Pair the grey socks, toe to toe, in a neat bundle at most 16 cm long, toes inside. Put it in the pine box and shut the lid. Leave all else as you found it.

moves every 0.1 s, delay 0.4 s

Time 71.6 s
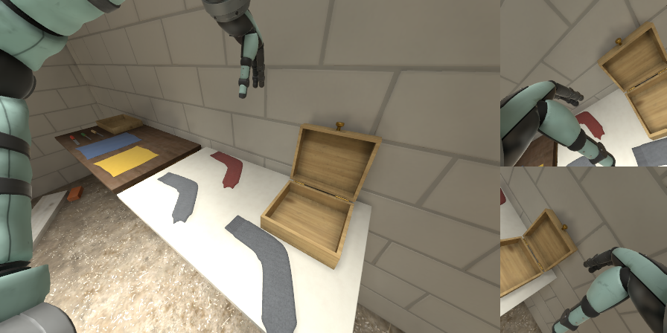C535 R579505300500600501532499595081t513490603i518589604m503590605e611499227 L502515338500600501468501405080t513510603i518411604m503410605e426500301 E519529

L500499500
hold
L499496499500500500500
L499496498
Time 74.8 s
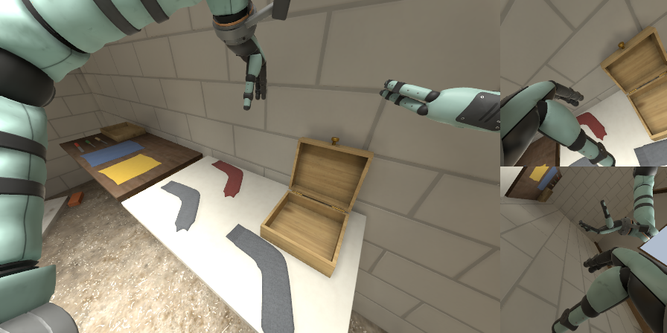C533 R573524323524521595412464530081t513490603i518589604m503590605e632536222 L503518342500600500468500405080t513510603i518411604m503410605e427501303 E519529

R506553462466524526500e502506492
R504544462471522520500e500504494
R502535464475520515500e501504495
R501527468479517511500e501503496
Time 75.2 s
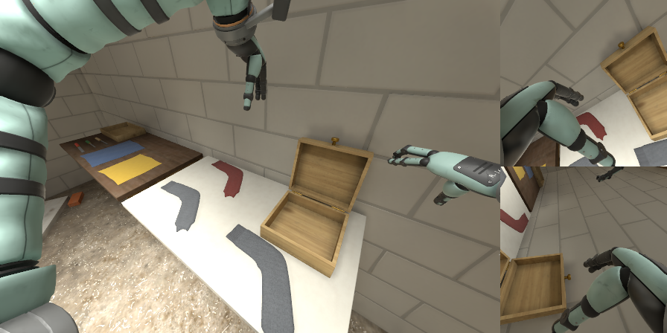C533 R580558310518584552461458582081t513490603i518589604m503590605e633540216 L503518342500600500468500405080t513510603i518411604m503410605e427501303 E519529

R500519474484513508500e500503498
R500512481489509505500e500503499
R500506489493506502500
R499502495
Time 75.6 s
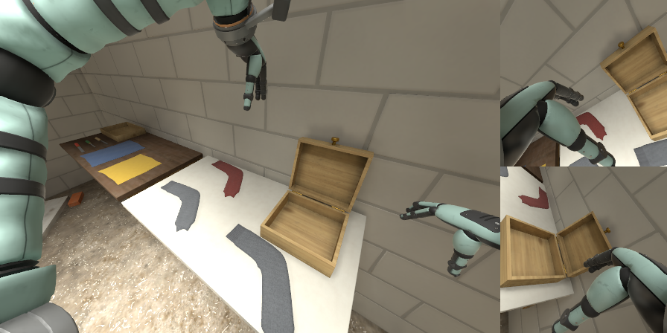C533 R582576294504599512496488599081t513490603i518589604m503590605e633541213 L503518342500600500468500405080t513510603i518411604m503410605e427501303 E519529

R498499498499500500500
hold
R499499499500500500500
E499501
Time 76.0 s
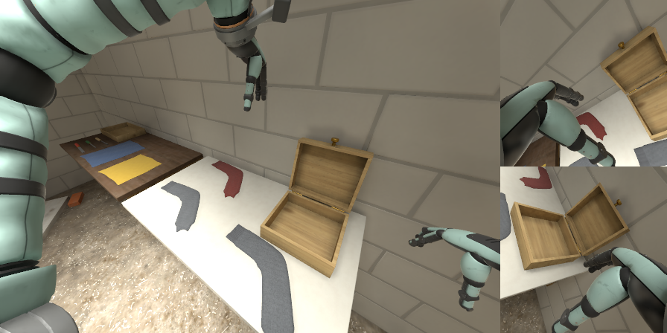C533 R582580288500600500506500600081t513490603i518589604m503590605e633542212 L503519343500600500468500405080t513510603i518411604m503410605e427501304 E519529

E488511
E464531
E439552
E428560
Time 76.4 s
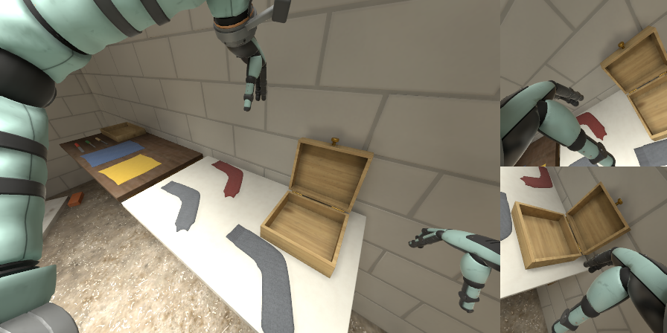C533 R582580288500600500506500600081t513490603i518589604m503590605e633542212 L503519342500600500468500405080t513510603i518411604m503410605e427501303 E519529

E440550
hold
hold
hold
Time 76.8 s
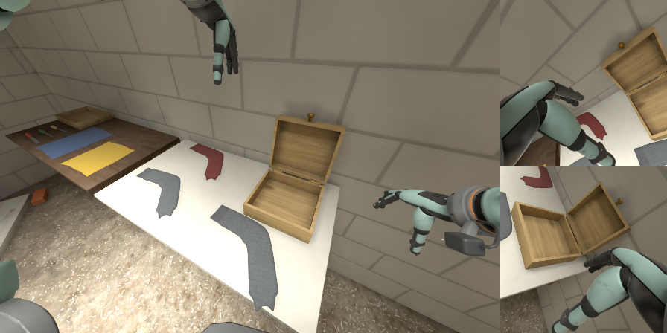C544 R568576304500600500485500599081t513490603i518589604m503590605e634538241 L479515342500600500488500401080t513510603i518411604m503410605e413498288 E507539

hold
hold
hold
hold
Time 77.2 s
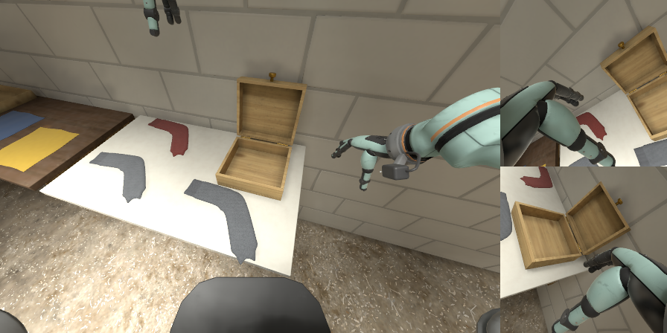C549 R558574313500600500473500596081t513490603i518589604m503590605e631536258 L466513339500600500501500400080t513510603i518411604m503410605e407495278 E500545

R500498499 B500502499
B500508497
R498498499 B500517494
B500527490
B499535487
B499543484
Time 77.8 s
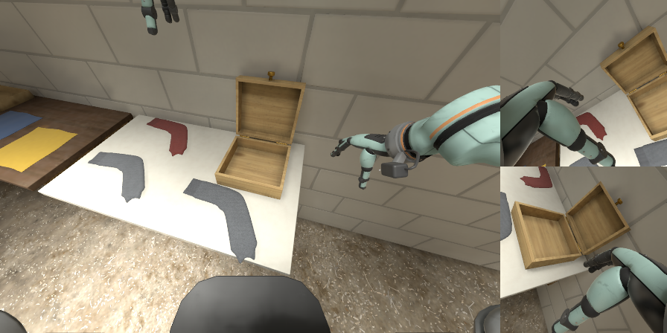C549 R558574313500600500473500596081t513490603i518589604m503590605e630536258 L466512339500600500501500400080t513510603i518411604m503410605e405495278 E500545

B500550482
B500556480
B500560478
B500564476
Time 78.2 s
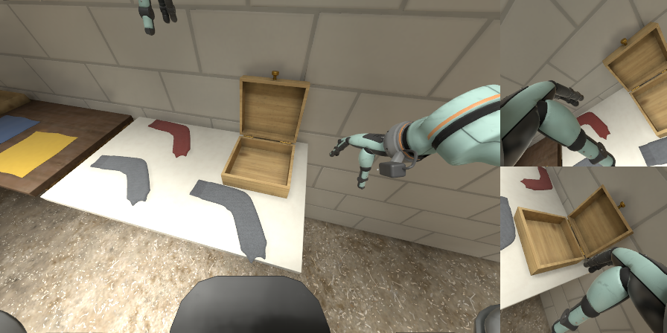C549 R557574313500600500473500596081t513490603i518589604m503590605e630536259 L465513339500600500501500400080t513510603i518411604m503410605e405496278 E500545

B500567475
B500568475
B500568475
B500567476
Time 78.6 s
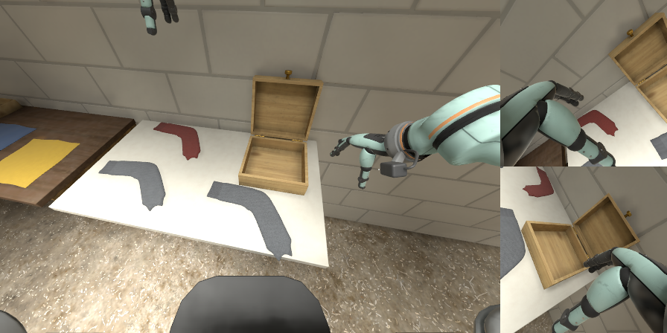C549 R557574313500600500473500596081t513490603i518589604m503590605e630536259 L465513340500600500501500400080t513510603i518411604m503410605e406496278 E500545

B500565477
B500561477
B500555479
B500550482
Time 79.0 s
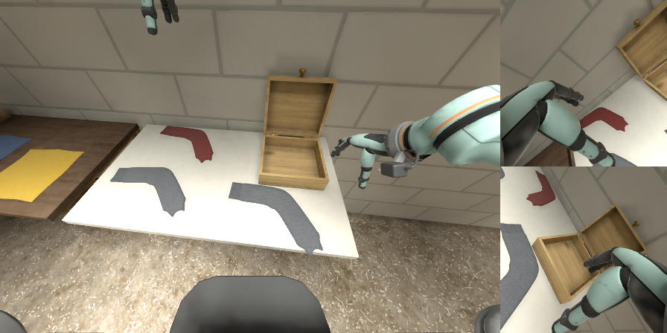C549 R558574313500600500473500596081t513490603i518589604m503590605e632536259 L466513340500600500501500400080t513510603i518411604m503410605e407495278 E500545

B500543484
B499535487
B499527490
B500519493
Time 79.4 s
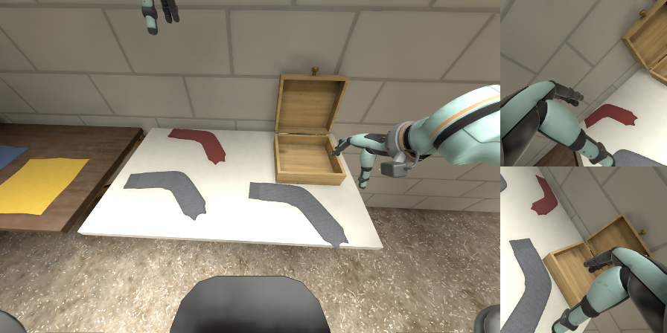C549 R558574313500600500473500596081t513490603i518589604m503590605e632536259 L466513340500600500501500400080t513510603i518411604m503410605e408495278 E500545

B500509497
hold
hold
hold
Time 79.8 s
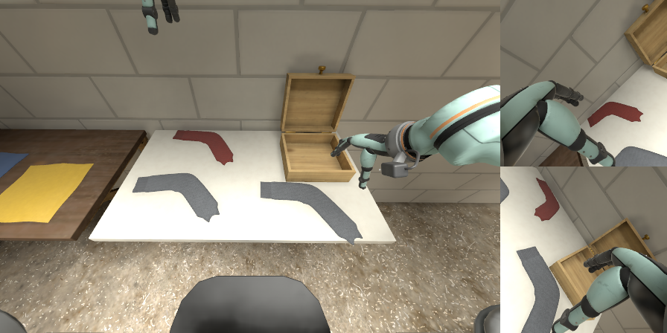C549 R558574313501600500473500596081t513490603i518589604m503590605e633536258 L466513339500600500501500400080t513510603i518411604m503410605e408495278 E500545

hold
hold
hold
hold
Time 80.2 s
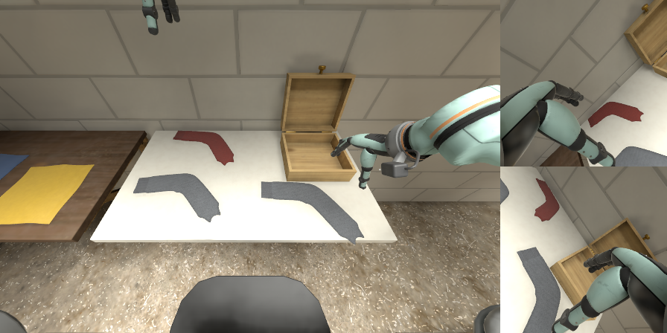C549 R558574313500600500473500596081t513490603i518589604m503590605e630536258 L466512339500600500501500400080t513510603i518411604m503410605e406495278 E500545

hold
hold
hold
hold
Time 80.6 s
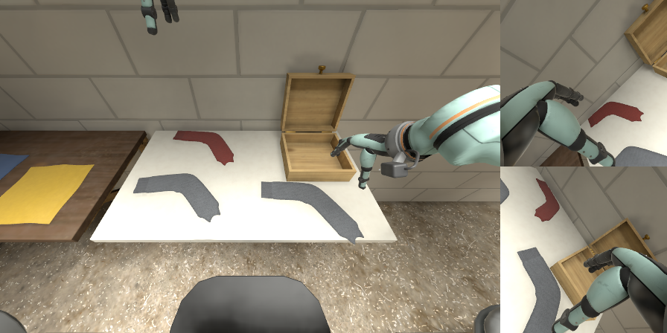C549 R558574313500600500473500596081t513490603i518589604m503590605e632536259 L466513339500600500501500400080t513510603i518411604m503410605e407495278 E500545

hold
hold
hold
hold
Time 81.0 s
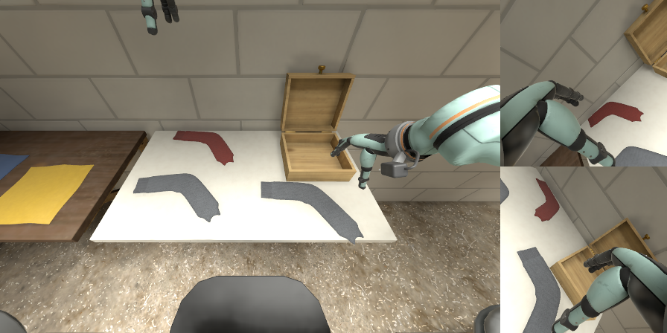C549 R558574313500600500473500596081t513490603i518589604m503590605e631536258 L466513339500600500501500400080t513510603i518411604m503410605e407495278 E500545

hold
hold
hold
hold
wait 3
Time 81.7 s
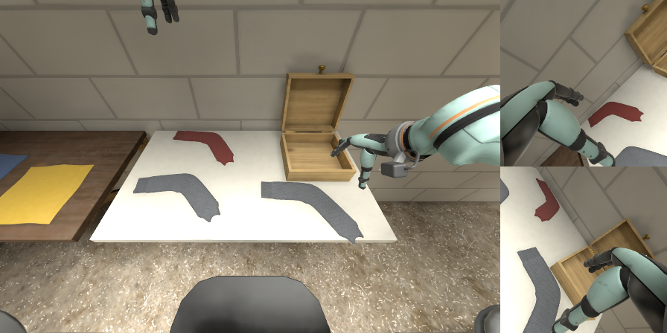C549 R558574313500600500473500596081t513490603i518589604m503590605e631536258 L466513339500600500501500400080t513510603i518411604m503410605e407495278 E500545

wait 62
R484505499500498499500t500501500i500499500m500499500e492552535 L487514499t500499500i500501500m500501500e500499501
R471512500500496500500t500506501i500494501m500493500e472603564 L476530499500499500500t500494501i500506501m500507500e475517496
R466515503500496501500t500511501i500488501m500488500e452607560 L469538501t500489501i500512501m500512500
R460516503500495500500t500515501i500486501m500488500e450568545 L464542502500499499500t500485501i500514501m500512500
R455516500501494499500t500512500i500489500m500488500e457533534 L462545500500498500500t500488500i500511500m500512500
R455516498501494499500t500507500i500497500m500498500e462520527 L463545497t500493500i500503500m500502500
R457517498501494500500t500501500m500499500e463520522 L465544497500499500500t500499500m500501500
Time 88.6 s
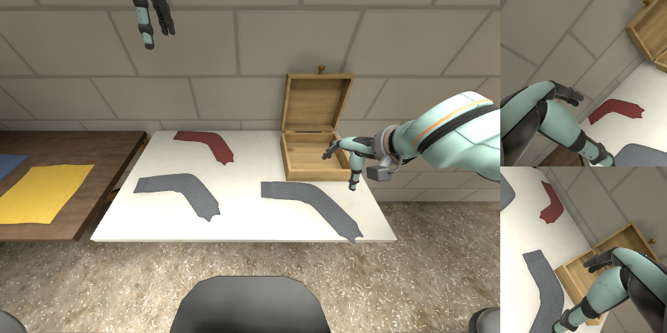C549 R550578314500600499469500595080t513493604i518585605m503586605e620569278 L459521340500600500501500400080t513507604i518415605m504414605e397502277 E500545

R458517500501494501500t500504500i500499500m500499500e462522517 L466545499500498500500t500496500i500501500m500501500
R459518501500494501500t500515499i500491500m500494500e461523513 L466546501t500486499i500509500m500506500
R459518502500494500500t500501500i500499500m500499500e460524509 L465546502499499500500t500499500i500501500m500502500
R458518501500494500500i500499500m500498500e459524505 L465546501499499500500i500501500m500502500
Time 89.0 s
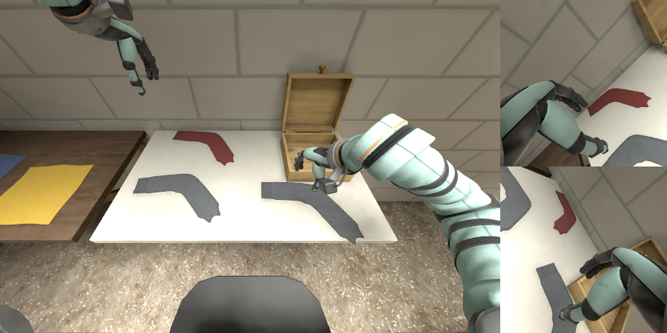C549 R532586314501600500461500592056t513506604i518574605m503575605e603580290 L444542340500600501503501400055t513494604i518426605m504425605e385513269 E500545

R458517500500494501500 L465545499500498500500
R458517500501494501500i500501500 L465545499i500499500
R458517500501494501500 L466544499500498500500
R459518501500494501500 L466545500
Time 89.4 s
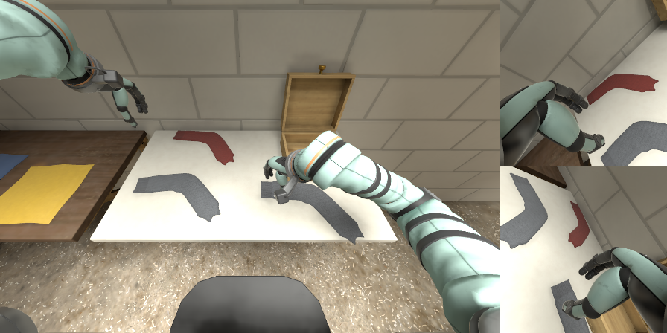C550 R513594315501600500453501588046t513513604i518570606m504573605e585589295 L428563341500600500505500400046t513488604i518430606m504428605e377522261 E500545

R460518502500494501500 L466545501
R459518502500494501500 L466545501501498500500
R459518501500494501500e475495504 L466545500
R461519501501494501500e482483512 L468544500500499501500
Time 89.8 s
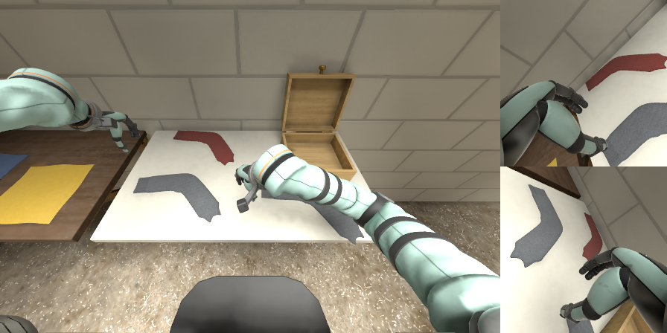C549 R494603315501600500445501584052t513507605i518572606m504572605e570595295 L412584341501600500508500400052t513493605i518428606m504428605e373528256 E500545

R466521503501495501500e483487509 L472542502500499501500
R473524505500497502500e484499500 L479542505
R480529507500498502500 L487539508501499500500
R487533508 L494537510e505519522
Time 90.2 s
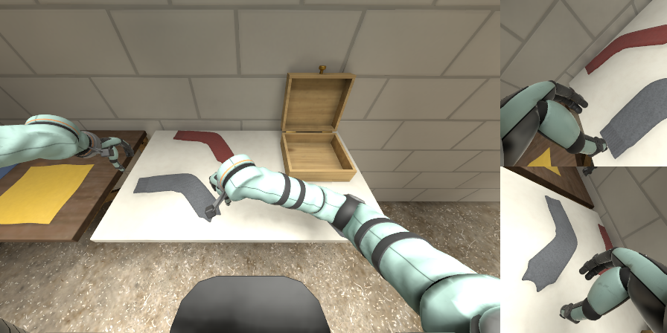C549 R476611316502600500438501578052t513507605i518572606m504572605e558593298 L397605342501600500510500400052t513493605i518428606m504428605e372533255 E500545

R491535509 L498536511
R494528508500500501500 L500527509
R499514504 L501512504
hold
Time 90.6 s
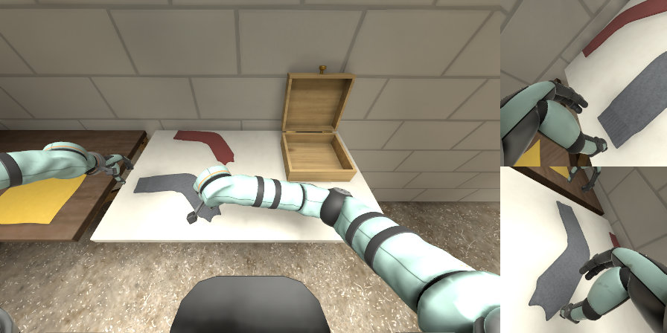C550 R464624318501600500434500576052t513507605i518572606m504572605e553594296 L388624344501600500511500401052t513493605i518428606m504428605e373541262 E500545

hold
R501498499
hold
hold
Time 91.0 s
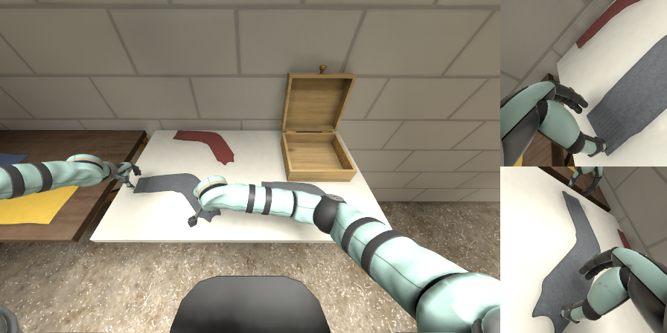C550 R462634321501600500434500575052t513507605i518572606m504572605e551596294 L388634347501600500511500401052t513493605i518428606m504428605e375546266 E500545

R501497499 L502497500
hold
hold
hold
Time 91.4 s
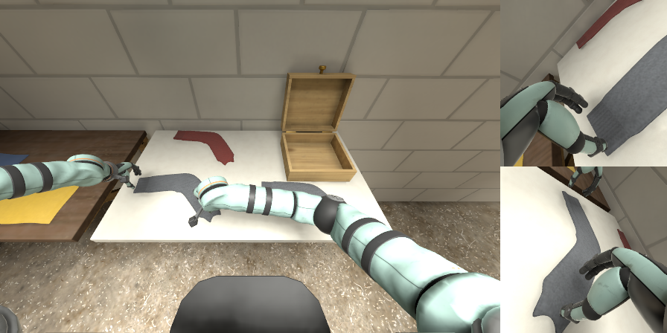C550 R462634321500600500434500575052t513507605i518572606m504572605e551596294 L388634348501600500511500401052t513493605i518428606m504428605e374546267 E500545

R503508500t500504500i500497500m500495500 L503507499t500496500i500503500m500505500
R504517500t500505500i500496500 L504516499t500495500i500504500
R503519500m500495500 L504518499m500505500
R503517500t500504500i500496500m500495500 L503516499t500496500i500504500m500505500
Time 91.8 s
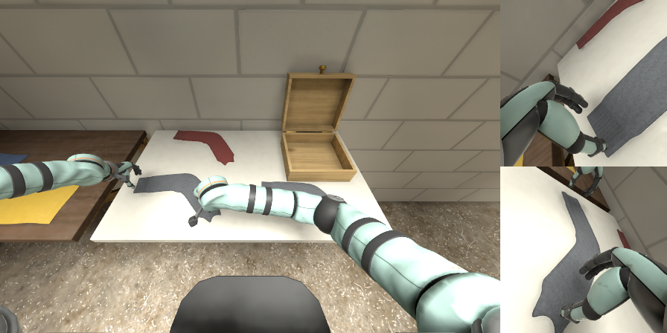C550 R462633321500600500434500575052t513507605i518572606m504572605e551596294 L388633348501600500511500401052t513493605i518428606m504428605e375546267 E500545

R502512499t500504500i500495500m500495500 L502512499t500496500i500505500m500505500
R501508499t500504500i500495500m500495500 L501507499t500496500i500505500m500505500
R500503500t500504500i500495500m500495500 L501502499t500496500i500505500m500505500
R499501501t500504500i500494500m500495500 Lt500496500i500506500m500505500
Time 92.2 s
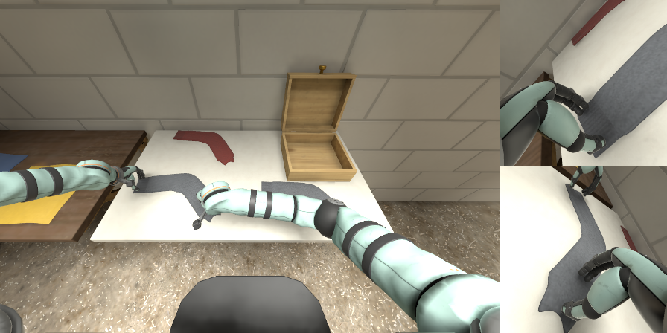C550 R463641321500600500434500575043t513511605i518568606m504567605e552599292 L389641348501600500511500401043t513488605i518432606m504434605e375551269 E500545

R499501502t500504500i500494500m500495500 Lt500496500i500506500m500505500
R499501502t500504500i500494500m500495500 L500501499t500495500i500506500m500505500
R499501502t500505500i500494500m500495500 Lt500495500i500507500m500505500
R499501502t500505500i500494500m500495500 Lt500495500i500507500m500505500
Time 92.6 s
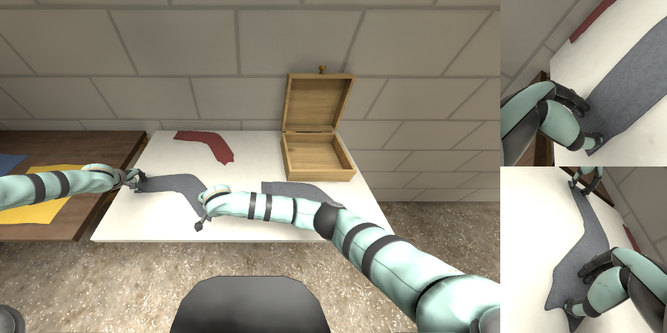C549 R462643322500600501434499575034t513516605i518563606m504561605e551599292 L389643348501600501511501401033t513484605i518437606m504439605e375553270 E500545

R499501502t500505500i500494500m500495500 Lt500495500i500507500m500505500
R499501502t500505500i500493500m500495500 Lt500495500i500507499m500505500
R498501502t500505500i500493500m500495500 Lt500495500i500508499m500505500
R498501502t500505500i500493500m500495500 Lt500494500i500507500m500505500
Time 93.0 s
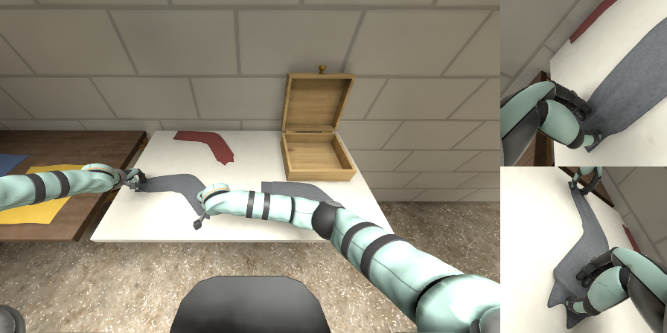C549 R461643323500600501434499575023t513520605i517557606m504555605e550599293 L389643349501600501511501401022t513480605i518444606m504445605e375553270 E500545

R499501502t499505499i500493499m500495500 Lt499494500i500505500m500505500
R499501501t499506499i500493499m500495500 Lt500494500i500506500m500505500
Rt500505500i500493499m500495500 Lt500493499i500507499m500505500
R501501500t500504500m500495500 Lt500493499i500506499m500505500
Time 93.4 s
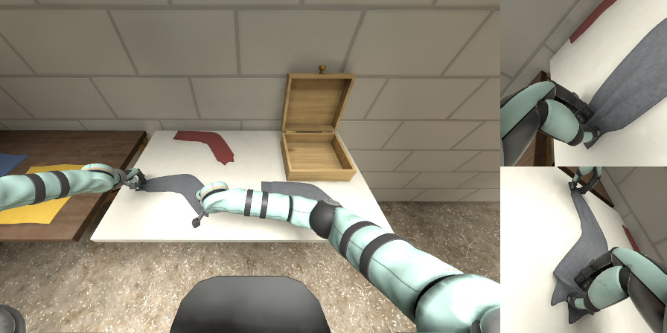C549 R460643325500600501434499575011t513525605i517550606m504549605e549598293 L389643348501600501511501401011t513475605i518451606m504451605e375553270 E500545

Rt500505500i500495499m500495500 Lt500493499i500506498m500505500
Rt500507500i500495499m500495500 Lt500498499i500506498m500505500
Rt500505499m500497500 Lt500496499i500502500m500501500
Rt501516494i499491496m500495497 Lt501483494i498510496m500505497
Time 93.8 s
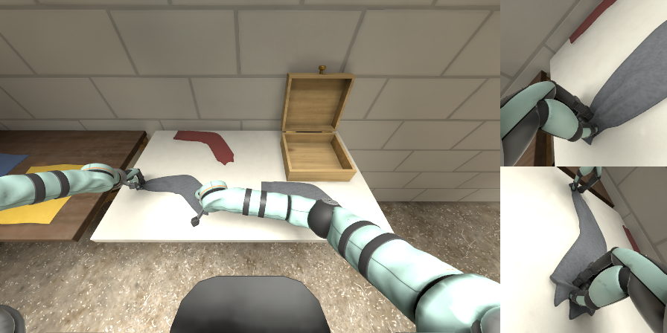C549 R459643325500600501434499575002t513529605i518544606m504544605e548598293 L389643348501600501511501401002t513471605i518456606m504456605e376553270 E500545

Rt503528488i498483492m501490495 Lt503472488i497516492m500507495
Rt504535482i497478488m501488493 Lt504465483i497521489m501510494
hold
Lt504466483
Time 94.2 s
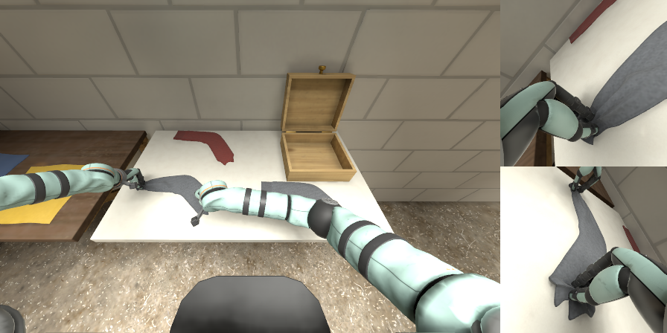C549 R459643325500600501434500575000t513529606i518542605m503541606e548598293 L389643349500600501511501401001t513471605i518458605m504458605e376553270 E500545

hold
Li497522488m502509495
L500500500t504466482
R502487504 L502486504
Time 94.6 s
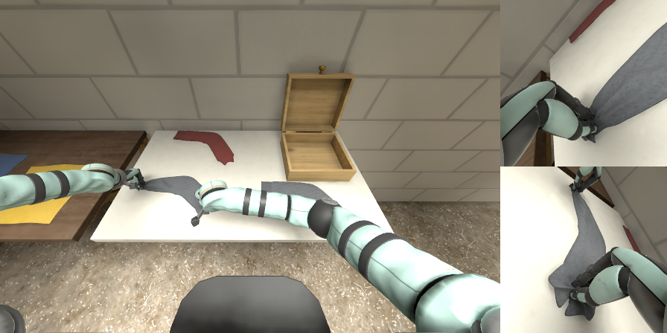C549 R459643325500600501434500575000t513531605i518542605m504540605e548598293 L389643348501600500511500401000t513469605i518458606m502460604e375553270 E500545

R504467509e503485512 L504467509
R505454512 L504454512
R506450512 L506450512
R508452511 L508452511
R510456510 L511456511
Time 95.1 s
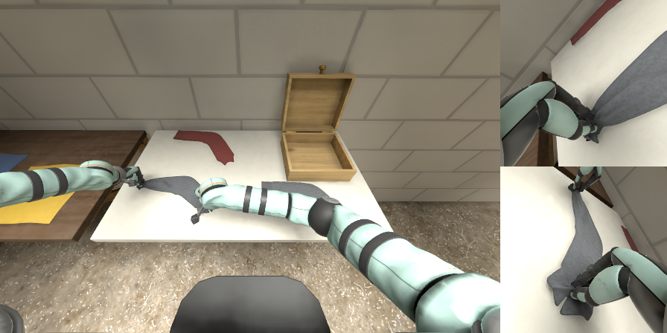C550 R460637327500600500434500575000t513531605i518542605m504540605e549595295 L390637350501600500511500401000t514469605i518458606m505460605e376549269 E500545

R518463508 L519464510e506485506
R528472506500501500500 L529472508500501500500
R540481503500502500500 L542480505500502500500
R550490499500502500500 L553489503500502500500
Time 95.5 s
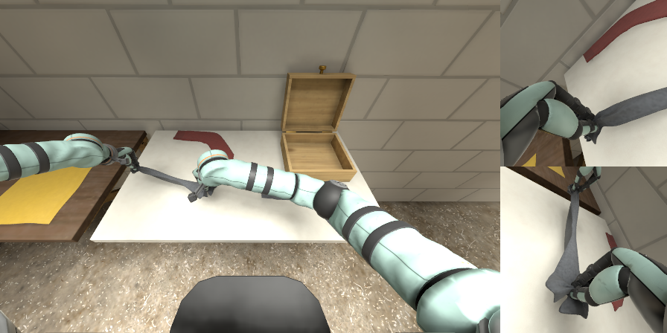C549 R463617333500600500434500575000t513531605i518542605m504540605e551586301 L392617356501600500511500401000t514469605i518458606m505460605e376540269 E500545

R557495497500502500500 L559494502500502500500
R560498495499503499500 L562497501500503500500
R561499495499503499500 L563498500500503500500e522501529
R560500495500502500500 L563498500500503500500
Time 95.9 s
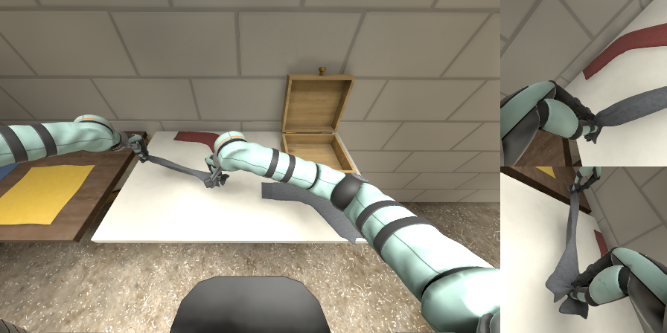C549 R479609335500600501436499577000t513531605i518542605m504540605e566585302 L410609359501600500509500400000t514469605i518458606m505460605e380537274 E500545

R561500495500502500500 L563499500
R561499495499503499500 L563499500500502500500
R561499495499503499500 L563498500500503500500e537504530
R561499495 L562498500500503500500e542503529
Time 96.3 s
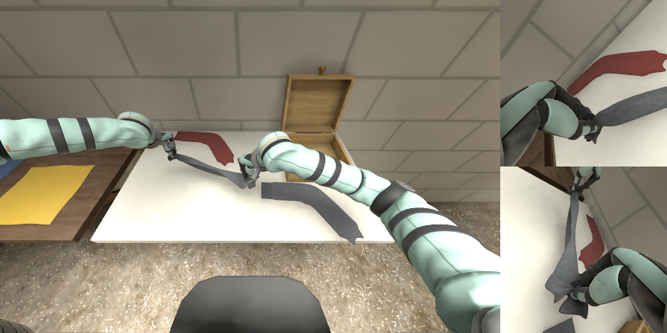C549 R505608333500600501439499579000t513531605i518542605m504540605e589586296 L437609360500600500505500400000t514469605i518458606m505460605e389538286 E500545

R561500495500502500500 L562498501500503499500e544503526
R560499496500503500500 L562498501501503499500
R560499495499503499500 L562499500501502500500
R560499495499503499500e529481458 L562498500500502500500
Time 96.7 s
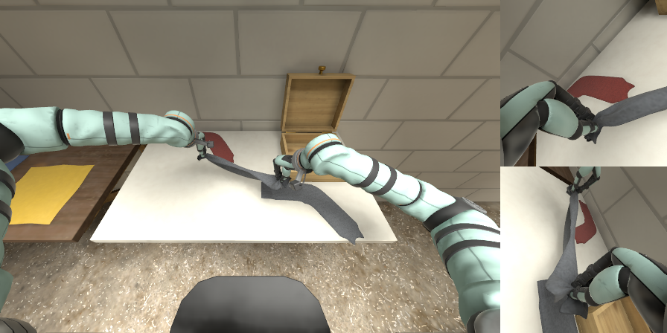C550 R532608331500600501441500581000t513531605i518542605m504540605e611582282 L464608360500600500501500400000t514470605i518458606m505460605e404539299 E500545

R559499496500503500500 L561499500500503499500
R558499496500503500500 L560499500501503499500
R555502496500502499500 L557501500501502500500
R551505496500502499500 L552504500501502500500
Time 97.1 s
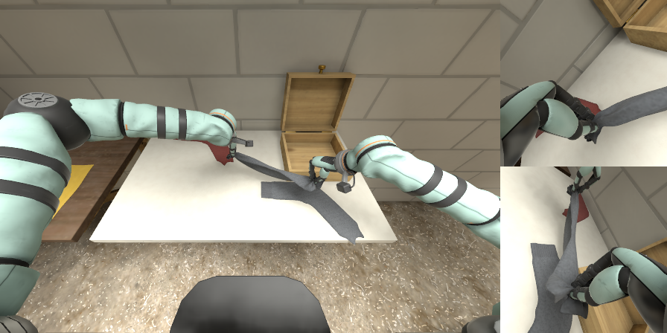C550 R558608330500600500445500583000t513531605i518542605m504540605e627573263 L492608361500600499498499400000t514470605i518458606m505460605e426541308 E500545

R546508497e506492476 L546507501
R540511498 L540511501
R526508498 L526509501
R510502498 L509503500
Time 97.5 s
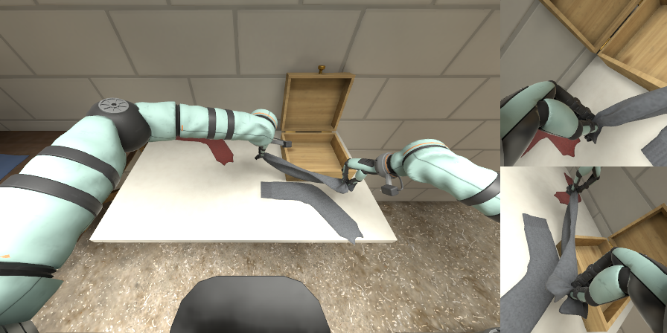C550 R583609329500600500448500585000t513531605i518542605m504540605e634563247 L517609362499600499495499400000t514470605i518458606m505460605e449546310 E500545

hold
hold
hold
hold
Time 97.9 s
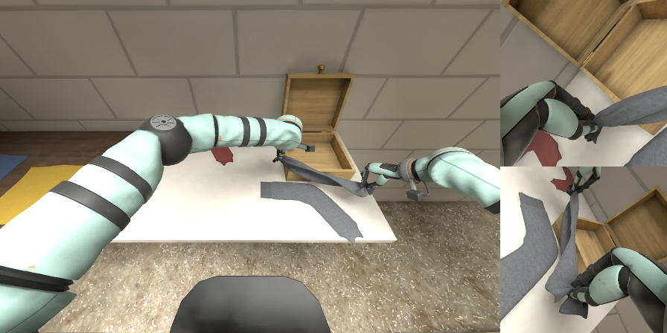C549 R595613328500600500448500585000t513531605i518542605m504540605e634563241 L530613363500600500494500400000t514470605i518458606m505460605e461551308 E500545

hold
R498499498 L498499499
hold
L497498499
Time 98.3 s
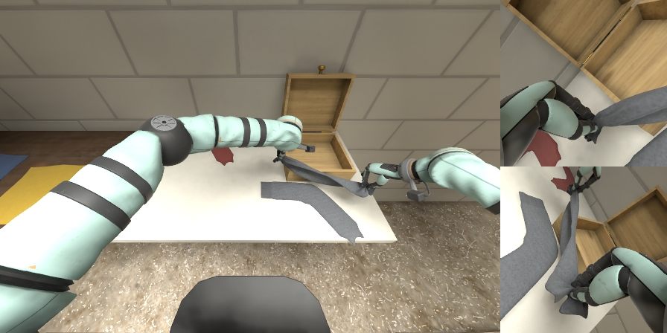C549 R595613328500600500448500585000t513531605i518542605m504540605e635563241 L530613363500600500494500400000t514470605i518458606m505460605e462551308 E500545

hold
R499498499
hold
hold
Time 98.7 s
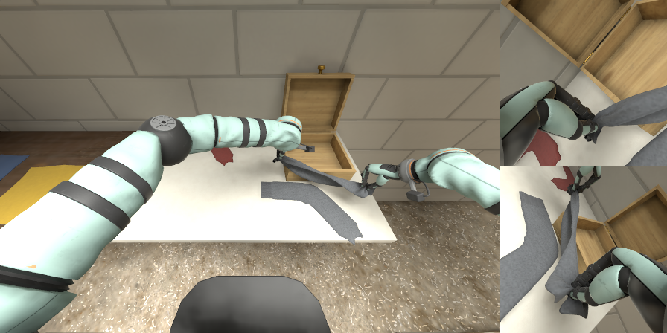C549 R595613328500600500448500585000t513531605i518542605m504540605e635563241 L529613363500600500494500400000t514470605i518458606m505460605e461551308 E500545

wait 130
R494509491 L494509490e496500501
R490519483 L489519482
R489522479 L488522479
R488522479 L488522479
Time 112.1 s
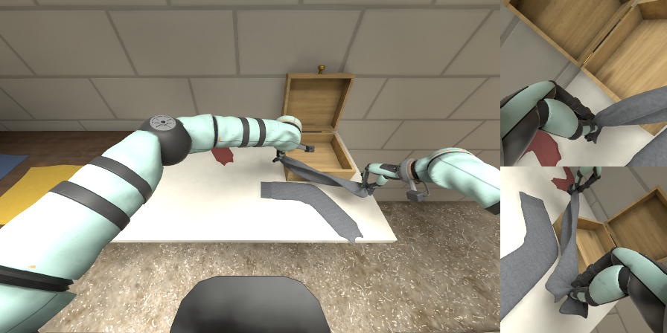C549 R595613328500600500448500585000t513531605i518542605m504540605e635563241 L529613363500600500494500400000t514469605i518458606m505460605e461551308 E500545

R488522480 L488522480
R488523481 L488523481
R488523481 L489522481
R489521482 L489521482
